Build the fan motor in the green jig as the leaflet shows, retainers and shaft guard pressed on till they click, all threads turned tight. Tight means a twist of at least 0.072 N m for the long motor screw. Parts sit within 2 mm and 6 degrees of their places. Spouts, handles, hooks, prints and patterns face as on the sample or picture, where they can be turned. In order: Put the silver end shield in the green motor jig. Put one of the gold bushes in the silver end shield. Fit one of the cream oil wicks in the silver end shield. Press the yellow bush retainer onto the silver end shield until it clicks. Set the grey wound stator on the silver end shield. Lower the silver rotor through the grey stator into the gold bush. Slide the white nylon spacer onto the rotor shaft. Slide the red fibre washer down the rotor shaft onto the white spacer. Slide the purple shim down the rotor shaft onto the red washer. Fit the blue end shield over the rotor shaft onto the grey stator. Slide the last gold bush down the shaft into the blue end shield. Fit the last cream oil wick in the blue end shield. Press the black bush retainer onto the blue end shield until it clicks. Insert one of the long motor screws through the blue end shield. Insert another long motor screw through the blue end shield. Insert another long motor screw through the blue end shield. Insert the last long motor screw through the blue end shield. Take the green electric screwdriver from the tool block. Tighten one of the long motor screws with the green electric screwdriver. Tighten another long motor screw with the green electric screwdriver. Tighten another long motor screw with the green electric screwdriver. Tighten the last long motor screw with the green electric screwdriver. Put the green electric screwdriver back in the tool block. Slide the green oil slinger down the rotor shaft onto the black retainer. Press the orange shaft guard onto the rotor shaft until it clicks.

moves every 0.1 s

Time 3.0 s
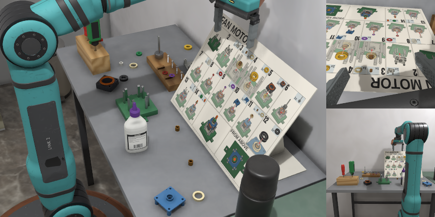C539 R546650504500600500436500576110

R499499500
R495498502
R490496505
R481498511500498500500
R471503518500495500469
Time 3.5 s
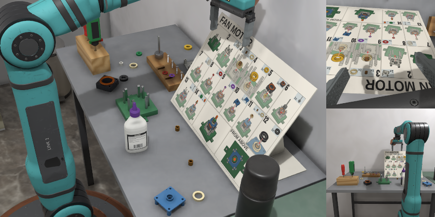C539 R543650506500600500435500576110

R462510525500490500500
R455516531500486500500
R454521535500483500500
R454524537501481500500
R458527539501480500500
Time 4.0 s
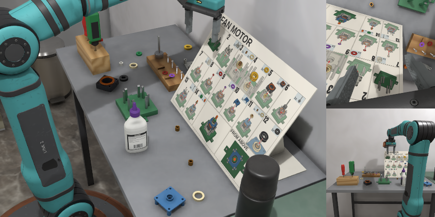C539 R524658521501600499419501558079

R461529541501480500500
R468532545500481500500
R474534547500481501500
R482535549501481501500
R490536551501480501500
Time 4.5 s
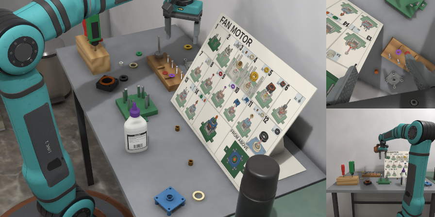C539 R512673542500600499405501532079

R497536551501480500500
R504537551501480500500
R509537550501480500500
R514537550500480500500
R518537548500481500500
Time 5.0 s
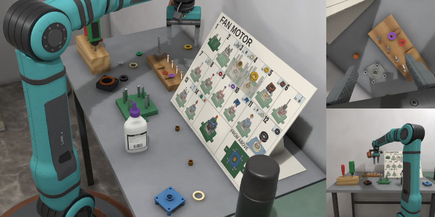C539 R515690564501600499400501502079

R520538547500481500500
R521540544501481500500
R521541541501481500500
R519541535501484500500
R515540528501489500500
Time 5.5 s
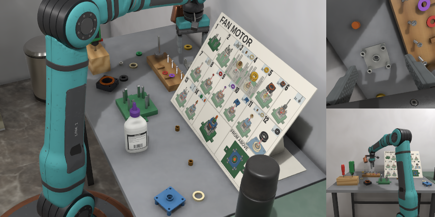C539 R524708583500600500403500474079

R510534518501494500500
R505526509
R502516503500499500500
R500507500
hold
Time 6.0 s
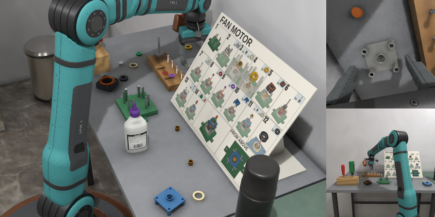C539 R526717587500600500404500471079

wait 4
R500498498
hold
hold
R499498499
hold
hold
R500504499
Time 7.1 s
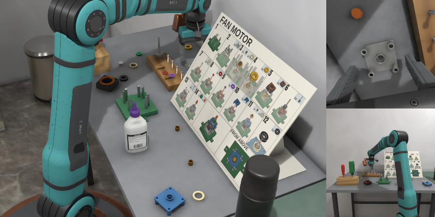C539 R526717586500600500404500471079

R500511499
R500517499
R499518499
R499516499
R499512499
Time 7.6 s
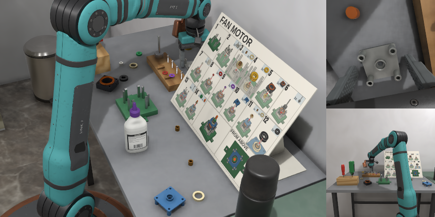C539 R526723586500600500404500471079

R500506499
hold
hold
R500499499500500500467
hold
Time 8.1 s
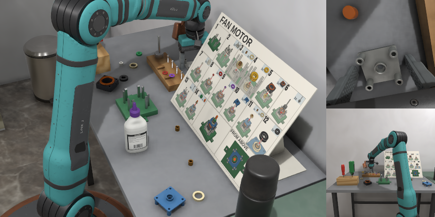C539 R526726586500600500404500471079

hold
hold
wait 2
R499491499
R499483498
R497471496501499500500
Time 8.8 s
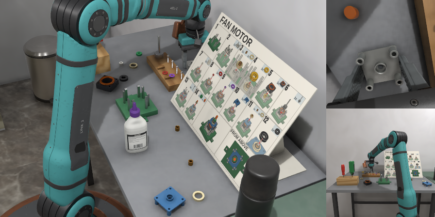C539 R526724586500600499404500471059

R494462491
R486457481500498500500
R479456471
R472461462500498500500
R468468456500498500500
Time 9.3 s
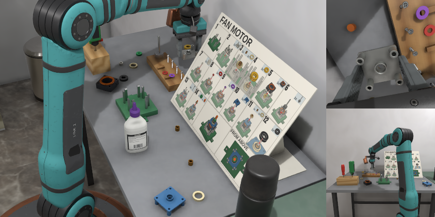C539 R519707578500600500405500469059

R466476453500497500500
R464481451
R463486450499498501500
R463489449500498501500
R463492449500497500500
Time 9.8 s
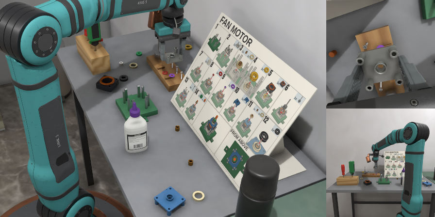C539 R504699556500600500406500465059

R463494449500497500500
R462496449
R462499449499498500500
R462502449499498500500
R464505450500498500500
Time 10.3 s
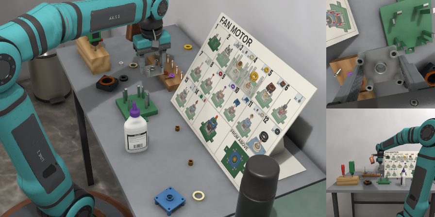C539 R487698534501600500408501462059

R468508455500498501500
R473511463
R481514476
R489514486
R495509494
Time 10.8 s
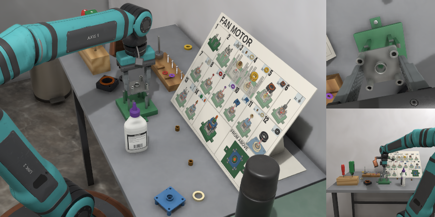C539 R476704520500600500408500460059

hold
hold
R500499500
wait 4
R499499500
hold
hold
hold
R498503502
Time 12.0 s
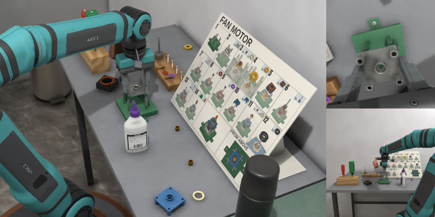C539 R476705519500600500408500460059

R497508504500499500500
R497511504
R498513502
R499516500
R499521499
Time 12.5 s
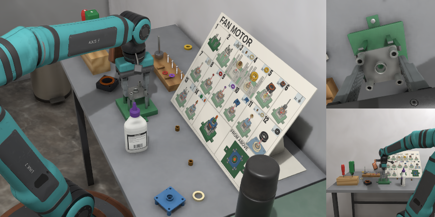C539 R475710521500600500409500459059

R499525499
R499526499
R499521499
R499514500
R499507500
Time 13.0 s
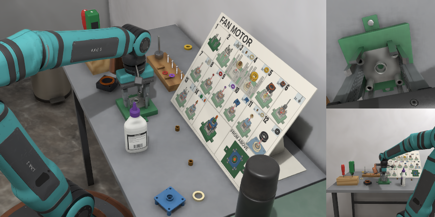C539 R475720521500600500409500459059

hold
hold
R499499499500500500500
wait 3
R500499500500500500510
hold
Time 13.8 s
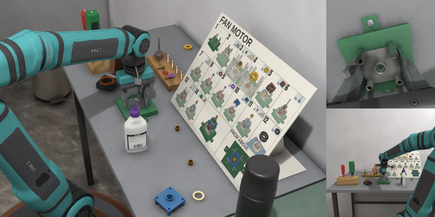C539 R475721521500600500409500459070

hold
hold
R499492499
R499483499
R499470499
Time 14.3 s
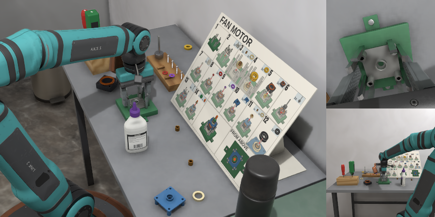C539 R475717521500600499409500459069

R501460498
R508454492
R517454485500500500464
R529466476
R539482469
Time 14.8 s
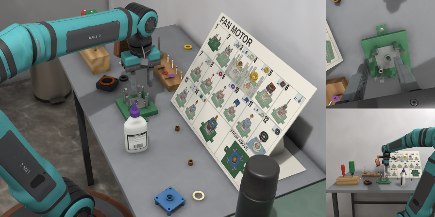C539 R482700515500600500409500459034

R545500464500500500500
R546514462
R545525462
R543531465
R536534470
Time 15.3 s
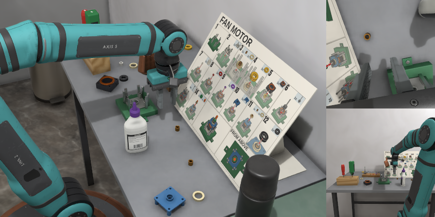C539 R502708500499600501409500459033

R528534476
R518530484
R509523492
R503514497
hold
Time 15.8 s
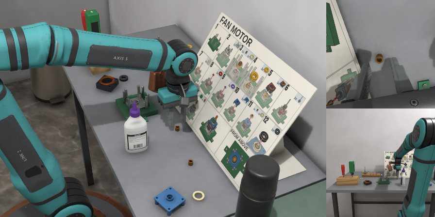C539 R508719494500600500409500459033

hold
hold
hold
R500505499
R501510499
R501513499
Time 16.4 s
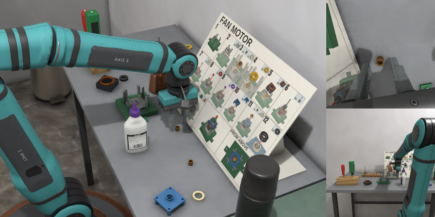C539 R509721494500600500409500459033

R500511499
R500507499
hold
hold
R499499499500500500467
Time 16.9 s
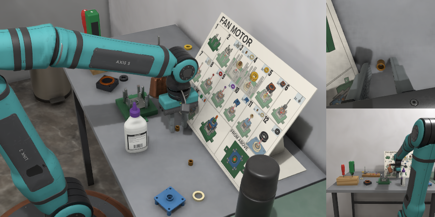C539 R509724494500600500409500459033

hold
hold
hold
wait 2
R499492500
R497485501
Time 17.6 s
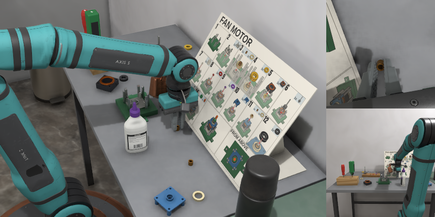C539 R509723494500600500409500459013

R492475506
R485469511
R475466519
R466466525
R459469530
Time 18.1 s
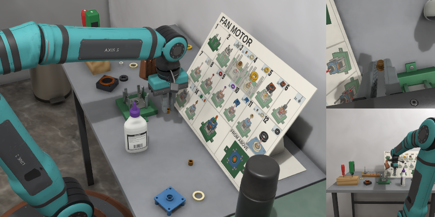C539 R500709501501600499409500459013

R456474533
R454480535
R454485535
R457493533
R462500528
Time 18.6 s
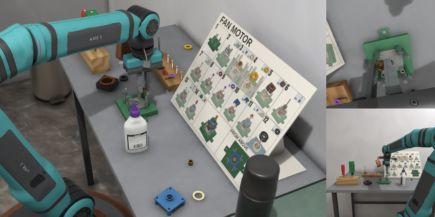C539 R481702516501600499409500459013

R474512520
R485521511
R493523504
R497519501
R498512500
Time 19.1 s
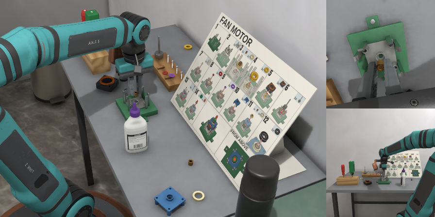C539 R475711521500600500409500459013

hold
hold
hold
R500505499
R500510499
R500513499
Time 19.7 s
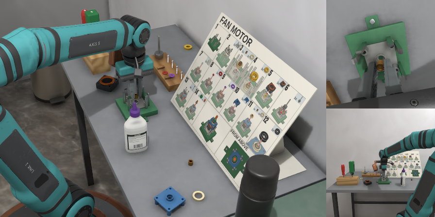C539 R475713521500600500409500459013

R500513499
R500511499
R499509499
hold
hold
